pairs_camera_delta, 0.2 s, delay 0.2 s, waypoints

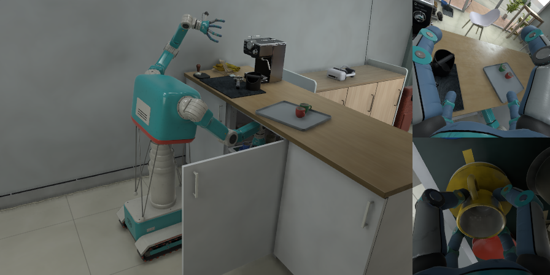R 333 109 2333, -1 89 45, 86 23 -45, 44, tips 0 -28 122, 28 0 123, 0 30 123, -30 0 123. L 86 -660 2244, 96 23 14, 27 -75 -60, 120, tips 0 67 123, 66 0 123, 0 -66 123, -67 0 123. Base. Camera 1618, 3 -90 -43

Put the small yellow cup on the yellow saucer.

R: position x=+0 y=+1 z=+2 rotation rx=-1.0 ry=-0.4 rz=+0.8 grip=-13 thumb thumb_x=+0 thumb_y=+14 thumb_z=-6 index index_x=-19 index_y=-1 index_z=-6 middle middle_x=-1 middle_y=-19 middle_z=-7 ring ring_x=+20 ring_y=-1 ring_z=-7 | L: position x=+0 y=+0 z=+0 rotation rx=+0.2 ry=+0.1 rz=+0.0 grip=-1 thumb thumb_x=+0 thumb_y=+0 thumb_z=+0 index index_x=+0 index_y=+0 index_z=+0 middle middle_x=+0 middle_y=+0 middle_z=+0 ring ring_x=+0 ring_y=+0 ring_z=+0 | base forward=+0 left=+0 turn_left=+0.0
